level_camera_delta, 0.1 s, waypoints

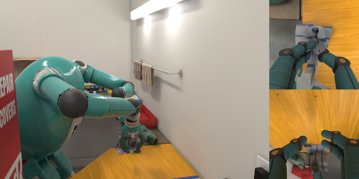R -10 476 1112, 2 92 39, -99 8 -14, 28, tips 0 -23 145, 12 22 146, -12 22 147. L -34 492 1319, 22 97 8, 20 4 -98, 0, tips 0 6 146, 12 -4 146, -12 -5 148. Base. Camera 1276, 0 18 98, 100 0 0

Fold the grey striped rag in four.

R500500501500500500499t500500500i500500501m500500500 L500507496507500501501t500478488i500515492m500519490 B500500500
